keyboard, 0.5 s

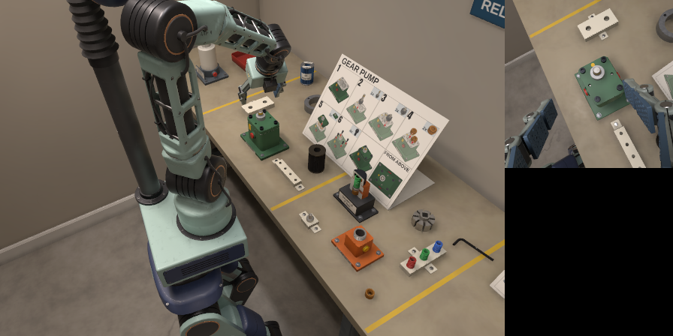R -22 696 998, -14 85 51, 96 0 27, 90. Base. Camera 1805, -5 71 71, 100 6 0

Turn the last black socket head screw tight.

esc
